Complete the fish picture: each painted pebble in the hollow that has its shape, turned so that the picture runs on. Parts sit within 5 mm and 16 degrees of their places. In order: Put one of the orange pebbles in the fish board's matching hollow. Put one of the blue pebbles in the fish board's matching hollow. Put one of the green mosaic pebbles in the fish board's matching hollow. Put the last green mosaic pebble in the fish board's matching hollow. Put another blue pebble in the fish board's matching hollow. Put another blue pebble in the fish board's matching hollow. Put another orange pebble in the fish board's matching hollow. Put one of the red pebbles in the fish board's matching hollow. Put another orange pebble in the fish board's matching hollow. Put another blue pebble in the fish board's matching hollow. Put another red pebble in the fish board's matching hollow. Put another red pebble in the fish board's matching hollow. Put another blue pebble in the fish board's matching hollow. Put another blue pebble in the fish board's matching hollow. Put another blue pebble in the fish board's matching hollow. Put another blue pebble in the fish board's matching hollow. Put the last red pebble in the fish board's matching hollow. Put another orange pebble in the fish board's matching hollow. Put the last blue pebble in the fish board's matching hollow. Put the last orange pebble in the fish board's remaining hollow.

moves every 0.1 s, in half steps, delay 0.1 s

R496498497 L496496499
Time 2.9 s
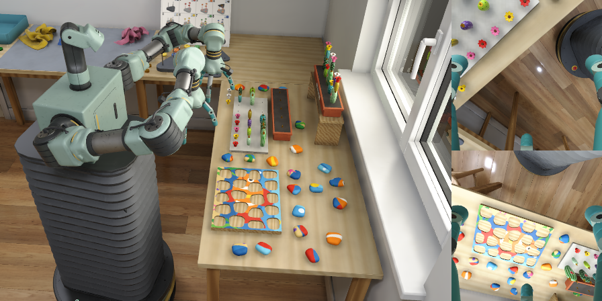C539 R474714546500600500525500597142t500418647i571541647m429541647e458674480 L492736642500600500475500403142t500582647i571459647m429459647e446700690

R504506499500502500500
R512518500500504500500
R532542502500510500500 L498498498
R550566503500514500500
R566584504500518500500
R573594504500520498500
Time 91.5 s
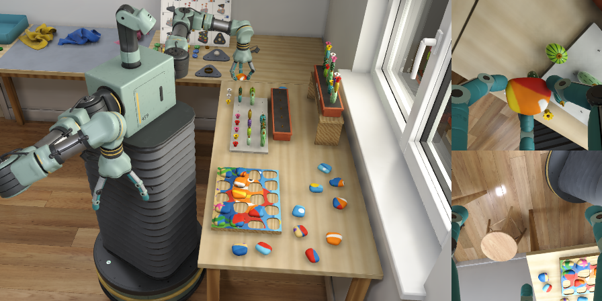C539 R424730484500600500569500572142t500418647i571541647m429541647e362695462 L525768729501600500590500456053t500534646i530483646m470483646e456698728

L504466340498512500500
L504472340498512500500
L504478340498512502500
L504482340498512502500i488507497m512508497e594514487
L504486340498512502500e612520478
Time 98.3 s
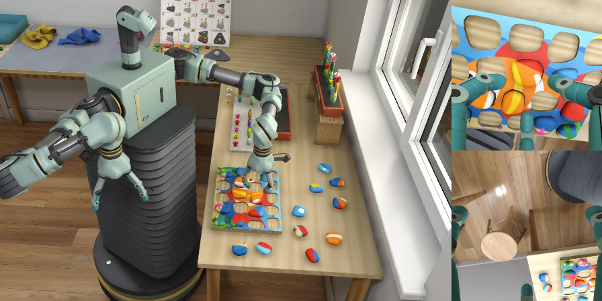C539 R423730484500600500570500572142t500418647i571541647m429541647e361695462 L534772538500600500558500419058t500537646i532482646m468482646e542713608

B505513443
B506514435
B506515432
B506514434
B505513442
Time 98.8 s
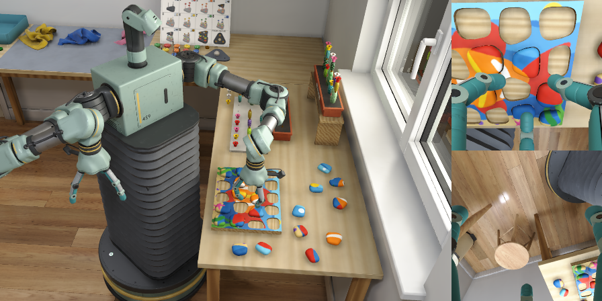C539 R406730489500600500583500556142t500418647i571541647m429541647e341695479 L526772519500600500541500409058t500537646i532482646m468482646e547713586

B504510455
B503506472
hold
hold
hold
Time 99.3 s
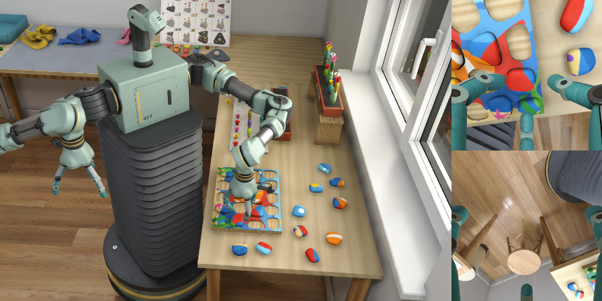C539 R395730493500600500590500544142t500418647i571541647m429541647e329695494 L518772507500600500527500404058t500537646i532482646m468482646e548713570

hold
hold
hold
hold
hold
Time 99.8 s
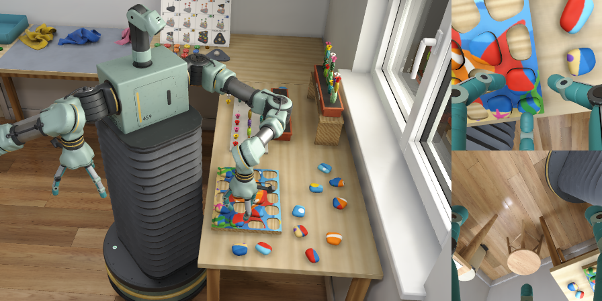C539 R395730493500600500590500544142t500418647i571541647m429541647e329695493 L518772507500600500528500404058t500537646i532482646m468482646e548713571

hold
L516496513i499500500m501500500
L538496527t500496499i495503499m506503499
L574498551500498500500t500499500i498501500m502501500
L601504568500496500500t500496499i495503499m505503499
L621508582t500501501i501499501m499499501
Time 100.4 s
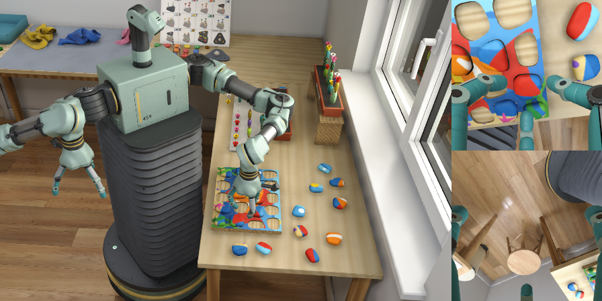C539 R395730493500600500590500544142t500418647i571541647m429541647e329695493 L523772511500600500528500404052t500535646i529483646m471483646e552712575

L628512587500496500500
L630514588500496500500
L630516588500496500500
L630518588500496500500
L632518588500496500500
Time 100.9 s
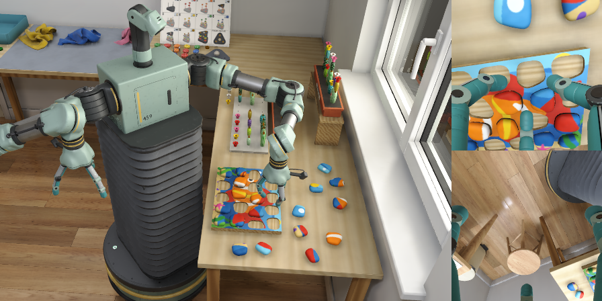C539 R395730493500600500590500544142t500418647i571541647m429541647e329695493 L549775528500600500531500405054t500536647i530482647m470482647e563712597

L632520588500496500500
L630520588500496500500
L628522587500496500500
L621522582500496500500
L599520568
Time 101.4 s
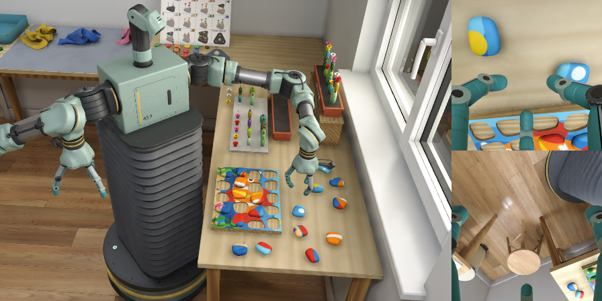C539 R395730493500600500590500544142t500418647i571541647m429541647e329695493 L574779544500600500533500406054t500536647i530482647m470482647e567712616

L572518548500498498500
L540510528
L516504513
hold
hold
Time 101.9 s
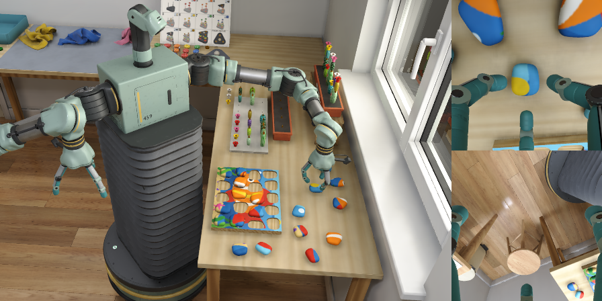C539 R395730493500600500590500544142t500418647i571541647m429541647e329695493 L592783556500600500535500406054t500536647i530482647m470482647e567713621

hold
hold
hold
L498498500
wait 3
L495506503i501500500m499500500
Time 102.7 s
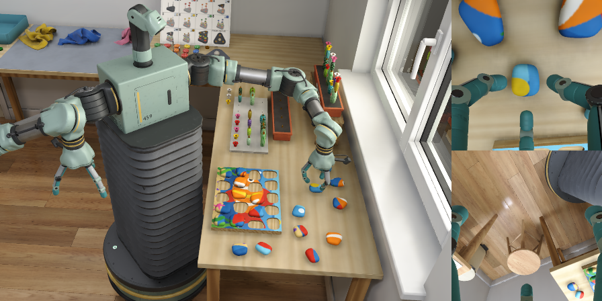C539 R395730493500600500590500544142t500418647i571541647m429541647e329695493 L592783556500600500535500406054t500536647i530482647m470482647e567713621

L495516505498502500500
L495530505
L497538506
L499538504500502500500
L500530502
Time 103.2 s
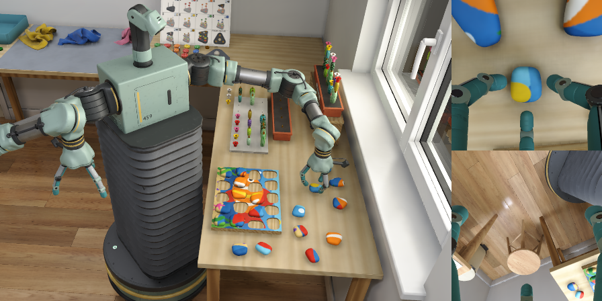C539 R395730493500600500590500544142t500418647i571541647m429541647e329695493 L591788556500600500534500406055t500536647i531482647m469482647e567716622

L500518500
hold
L498500502
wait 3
Lt500491500i492504500m508504500
Lt500498499i497501499m503501499
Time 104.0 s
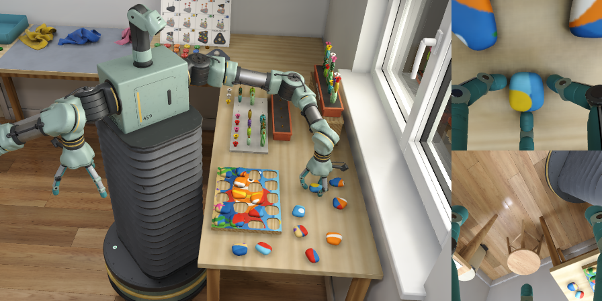C539 R395730493500600500590500544142t500418647i571541647m429541647e329695493 L591792556500600500533500406055t500536647i531482647m470482647e567718621

Lt500494498i492504498m508505498
Lt500490497i487507496m512507496
Lt500488497i485509495m514509495
Lt500489497m513507495
L500486502
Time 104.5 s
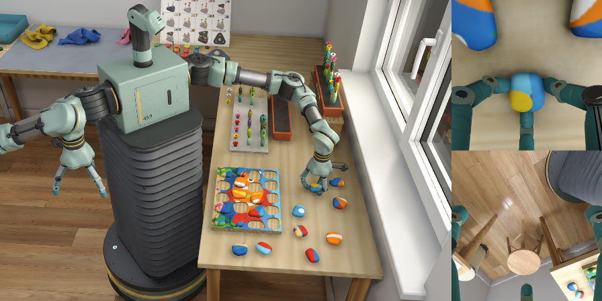C539 R395730493500600500590500544142t500418647i571541647m429541647e329695493 L591792556500600500533500406042t500529646i525485646m476486646e567718621

L500468502
L483450484500514500500
L455440457500538500500
L424444427500564500500
L406454405500580500500
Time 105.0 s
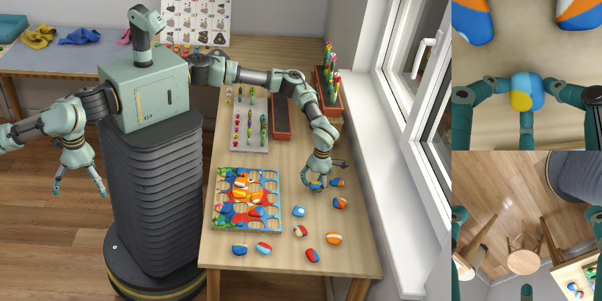C539 R396730494500600500590500544142t500418647i571541647m429541647e329695493 L589786554500600500527500404041t500529646i525485646m476486646e567715620

L397466397500588500500
L396476395500592500500
L394480394500594500500
L394484394500594500500
L394488394500592500500
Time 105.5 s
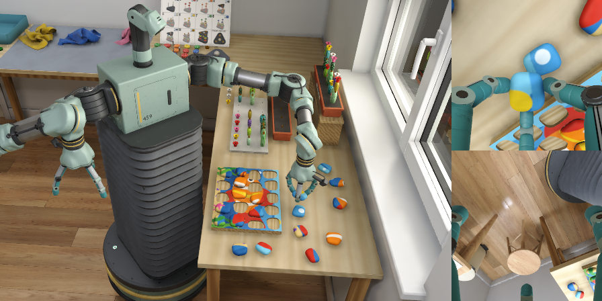C539 R395730493500600500590500544142t500418647i571541647m429541647e329695493 L569779532500600500464500407041t500529646i525485646m476486646e564710602

L395496397500590500500e452502389
L409506410498580500500
L431514432498560500500
L459516460498538500500
hold
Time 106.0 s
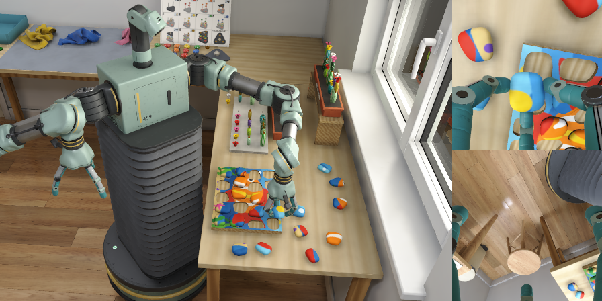C539 R395730493500600500590500544142t500418647i571541647m429541647e329696493 L548780512500600500417500444041t500529646i525485646m476486646e556710581

hold
hold
hold
hold
hold
L500498502
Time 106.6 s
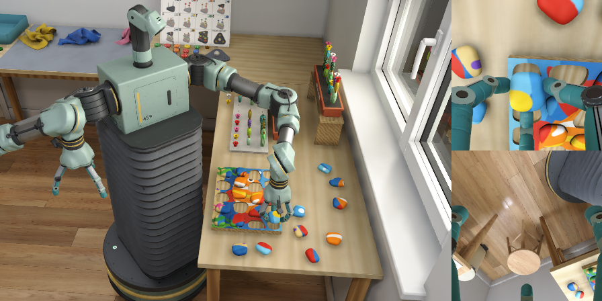C539 R395730493500600500590500544142t500418647i571541647m429541647e329696493 L546781509500600500413500451041t500529646i525485646m476486646e554710579

L500500502
L499506504
L499514504
L499524504500502500500i488509495m512506496
L499526504
L500524502
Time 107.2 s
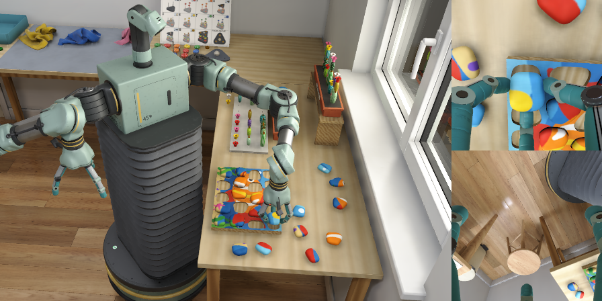C539 R395730493500600500590500544142t500418647i571541647m429541647e329696493 L546784509500600500413500451041t500529646i525485646m476486646e554712579

L501516504
hold
L502500502
hold
hold
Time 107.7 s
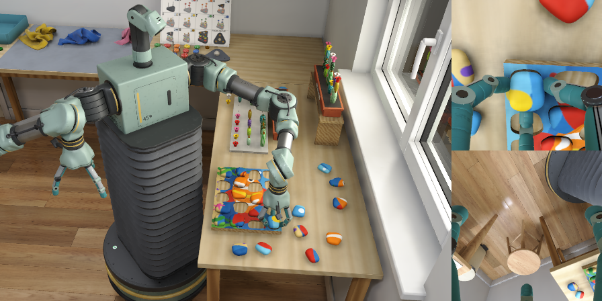C539 R395730493500600500590500544142t500418647i571541647m429541647e329696493 L546787509500600500412500452041t500529646i525486646m477486646e554714578

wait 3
L501496504
hold
hold
Lt500495498i493504498m506504498
Lt500501500i499500500m501500500
L501488504t500502500i501499500m499499500
L504474503m499499500
L523460496500506500500
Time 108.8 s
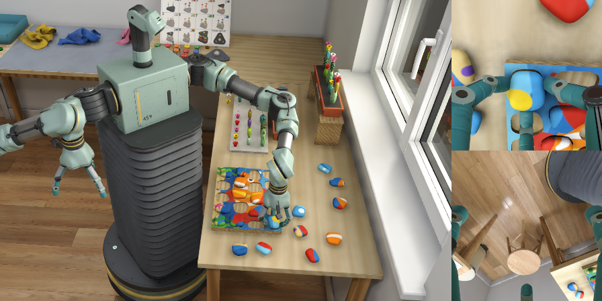C539 R395730493500600500590500544142t500418647i571541647m429541647e329696493 L546787509500600500412500452044t500531646i526485647m476485646e554714579

L558458486500514500500i501500500m498499500
L590466476498522500500m497499500
L611482470496528497500i501499500
L603498471496526497500
L577512478498520498500
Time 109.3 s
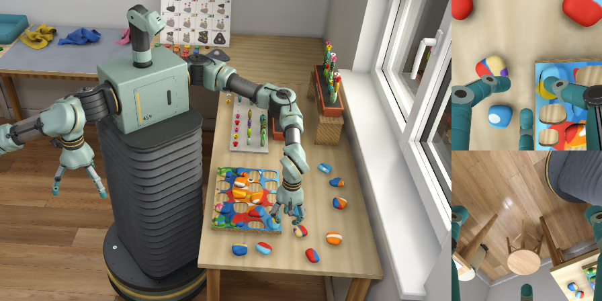C539 R395730493500600500590500544142t500418647i571541647m429541647e329696493 L559780506500600499408500461046t500531646i527485646m473484646e552709576

L547516489498512498500
L521512498
hold
hold
hold
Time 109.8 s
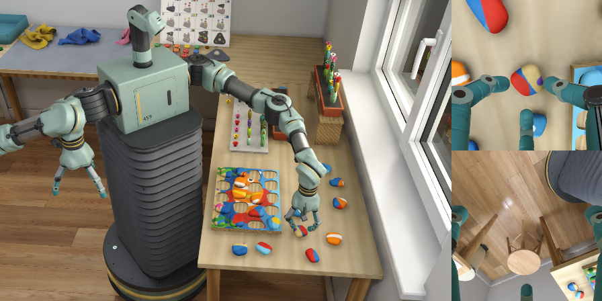C539 R395730493500600500590500544142t500418647i571541647m429541647e329696493 L569783502501600498405501470047t500531646i527484646m473484646e548711571

hold
L499506504502498502500t500505500i504498500m496498500
L499518504504498503500
L499532504504498503500i504498500m496498500
L497540504
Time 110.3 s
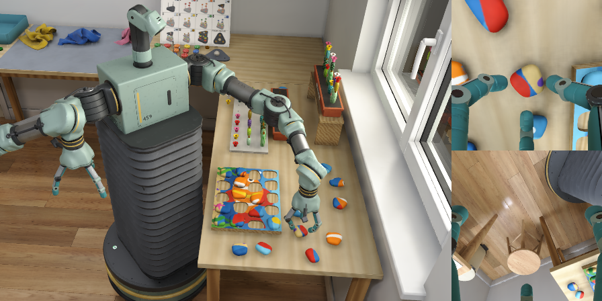C539 R395730493500600500590500544142t500418647i571541647m429541647e329696493 L569784502501600499405500469053t500535646i530483646m470483646e548712570

L497538504
L497532506
L499518504
hold
hold
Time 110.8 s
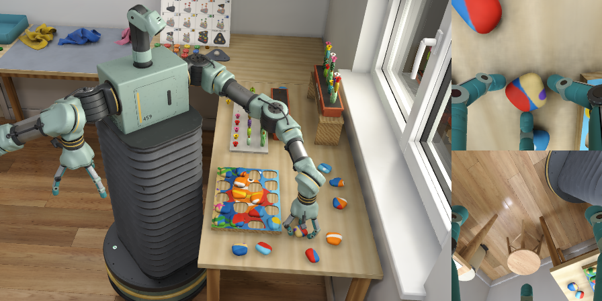C539 R395730493500600500590500544142t500418647i571541647m429541647e329696493 L569792503500600500405500469057t500536646i532482646m468482646e545717568

hold
Lt500497500i497502500m503502500
Lt500489500i490506500m510506500
Lt500498500i496502500m504502500
Lt500494499i492505498m508505498
Lt500492497i488507495m511506495
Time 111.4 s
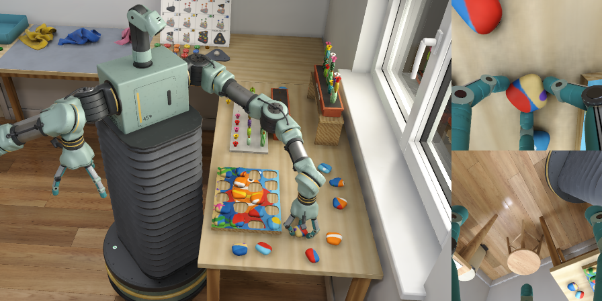C539 R395730493500600500590500544142t500418647i571541647m429541647e329696493 L569792502500600500405500469046t500531647i527484647m473484647e545717568

hold
L499494504t500489497i486508495m513507496
L499478504
L495460505
L474446518
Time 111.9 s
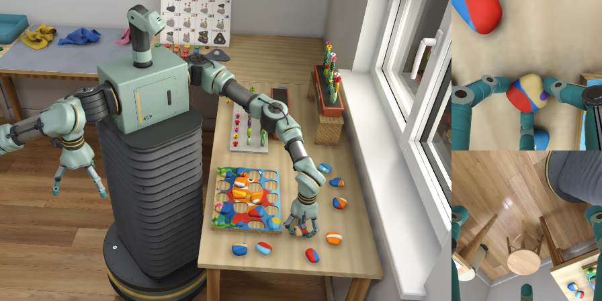C539 R395730493500600500590500544142t500418647i571541647m429541647e329696493 L569791502500600500405500469044t500530646i526485646m474486646e545717568

L451444531500502500500i487509495m513507495
L428446545500504500500
L408454558500508502500
L388462566500508502500
L376470574502510502500e532488557
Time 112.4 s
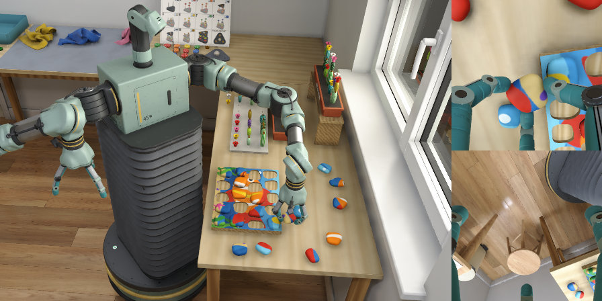C539 R395730493500600500590500544142t500418647i571541647m429541647e329696493 L557781510500600500404500472044t500530646i526485646m474486646e554709578

L369478577502510500500
L367482577502510500500
L367488577500510502500
L367490579500510502500
L367496579500510502500
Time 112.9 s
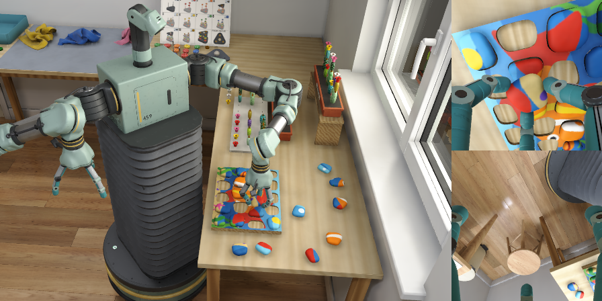C539 R395730493500600500590500544142t500418647i571541647m429541647e329695493 L529777525501600500402500478044t500530646i526485646m474486646e559707588

L369504577502510502500
L379512571502510502500
L406522555
L438526539500506500500
L469520523
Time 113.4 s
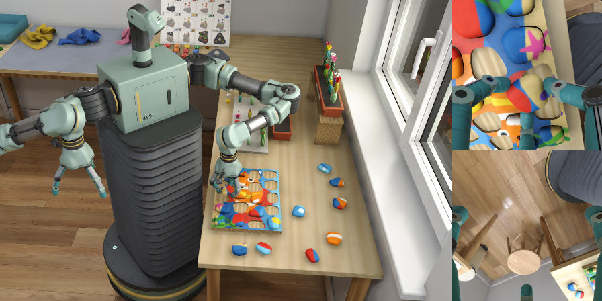C539 R395730493500600500590500544142t500418647i571541647m429541647e329695493 L505779539500600500401500485044t500530646i526485646m474486646e558710585

hold
L497500504
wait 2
L500498502
L500504502500506500500
L502510502500512500500
